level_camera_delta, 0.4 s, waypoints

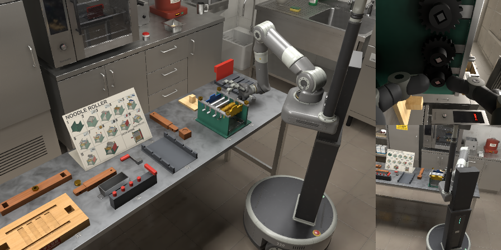R 245 1156 1869, -88 0 -48, -1 -100 1, 21, tips 0 -24 157, 30 94 177, 0 20 161, -30 94 177. Base. Camera 2115, 0 59 81, 100 -1 0

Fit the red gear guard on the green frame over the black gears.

R511498509500500500501t500500500i500506497m500501500r500506497 B500500500
